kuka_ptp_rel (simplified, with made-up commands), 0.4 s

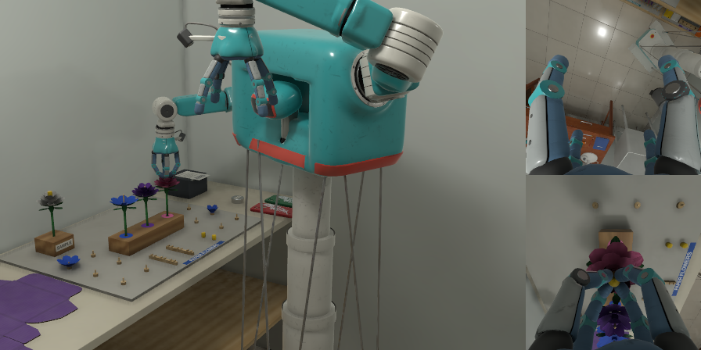R joints -44 46 30 114 56 -85 -84, 114 -594 994, 2 -3 -100, 34 94 -2, 8, tips 0 -10 122, 12 0 121, 0 11 122, -9 0 122. L joints 89 72 -55 99 -71 111 -38, 423 316 1393, 0 0 -100, 0 -100 0, 126, tips 0 73 123, 73 0 123, 0 -73 123, -73 0 123. Torso joints 672. Base. Camera 1009 1225 1590, -55 -78 -29, -82 57 0

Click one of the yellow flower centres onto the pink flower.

R: PTP_REL {A1 -0.38, A2 0.45, A3 0.79, A4 0.98, A5 0.65, A6 -0.78, A7 0.55}
R: GRIP(0.0)
L: PTP_REL {A1 -0.07, A2 0.16, A3 0.04, A4 0.04, A5 0.03, A6 -0.03, A7 -0.12}
